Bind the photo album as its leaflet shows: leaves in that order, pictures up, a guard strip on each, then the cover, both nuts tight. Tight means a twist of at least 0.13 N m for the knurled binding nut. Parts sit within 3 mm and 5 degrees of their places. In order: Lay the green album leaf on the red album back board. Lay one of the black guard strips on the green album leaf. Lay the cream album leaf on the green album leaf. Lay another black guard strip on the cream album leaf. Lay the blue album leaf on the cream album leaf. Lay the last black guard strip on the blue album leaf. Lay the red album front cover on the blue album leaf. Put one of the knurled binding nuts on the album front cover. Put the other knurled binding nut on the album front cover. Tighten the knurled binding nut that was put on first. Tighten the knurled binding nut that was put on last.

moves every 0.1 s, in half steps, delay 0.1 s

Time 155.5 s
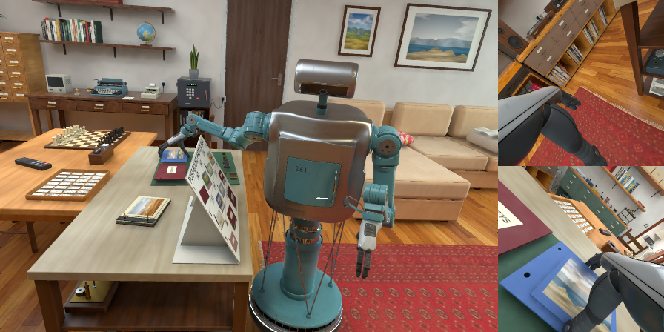C521 R411645646499600500401499485096t515473614i521619615m504620615e497607620 L600659460504599516527483595096t515512623i521394624m504394625e641649521

Rt500500501i500501500m500500501
Rt500499500
Rt500501501i500499501m500499501
Rt500503502i500497502m500498502
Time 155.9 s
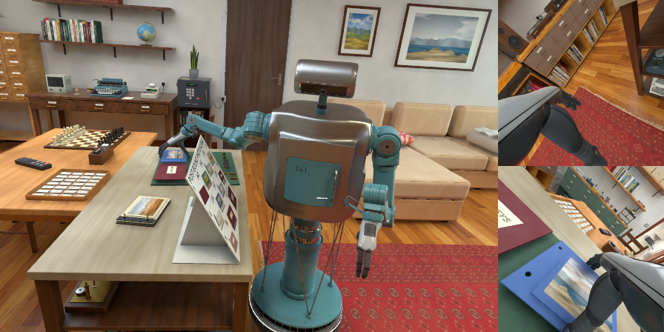C521 R411645645500600500401500485096t515473614i521620615m504620616e497608620 L600659460504599516527483595096t515512623i521394624m504394625e641649521

Rt500504502m500498502
Rt500505502i500496502m500497502
Rt500505502
Rt500505502i500496502m500497501
R500500500t500506503i500495503
R500498500t500507503i500494503m500496501
R500496500t500507503i500493503
R500488500i500493503m500497501
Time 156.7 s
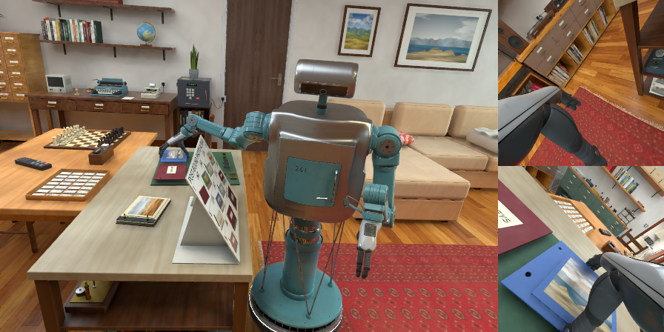C521 R411645645499600500401499485096t515476616i521618616m504617618e497607620 L600659460504599516527483595096t515512623i521394624m504394625e641649521

R500480500
R500468500
R500462500
R500464500
